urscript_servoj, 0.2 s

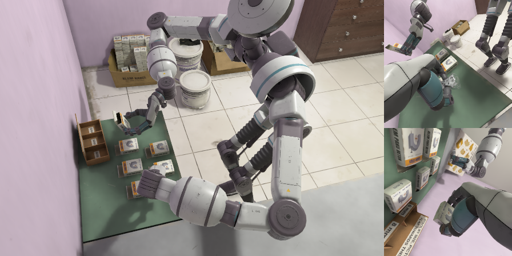R joints 96 52 -93 134 -19 -47 6, 666 -21 972, 98 -1 -18, 1 100 0, 62, tips 22 16 153, 30 98 155, 6 98 155. L joints 80 63 -55 107 108 -78 -69, 601 277 873, 1 0 -100, 24 97 0, 10, tips 24 -37 133, 26 -79 135, 9 -54 91. Torso joints 417. Base. Camera 727 979 2036, -23 -63 -74, -95 31 3
servoj([1.6683, 0.9102, -1.6295, 2.3434, -0.3357, -0.8122, 0.1008]) # right
rq_move(122) # right
set_thumb([0.022, 0.016, 0.153]) # right
set_index([0.030, 0.098, 0.155]) # right
set_middle([0.006, 0.098, 0.155]) # right
servoj([1.3877, 1.1068, -0.9659, 1.8595, 1.8805, -1.3650, -1.2050]) # left
rq_move(234) # left
set_thumb([0.024, -0.037, 0.133]) # left
set_index([0.026, -0.079, 0.135]) # left
set_middle([0.009, -0.054, 0.091]) # left
set_torso([0.417])
set_base([0.000, 0.000, 0.0000])

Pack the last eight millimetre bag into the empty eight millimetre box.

servoj([1.6740, 0.8526, -1.6364, 2.3269, -0.3246, -0.8529, 0.0906]) # right
rq_move(154) # right
set_thumb([0.023, 0.030, 0.152]) # right
set_index([0.029, 0.090, 0.154]) # right
set_middle([0.006, 0.092, 0.154]) # right
servoj([1.3841, 1.1285, -0.9415, 1.9152, 1.8399, -1.2947, -1.2070]) # left
rq_move(236) # left
set_index([0.026, -0.078, 0.134]) # left
set_middle([0.009, -0.054, 0.090]) # left
set_torso([0.418])
set_base([0.000, 0.000, 0.0002])
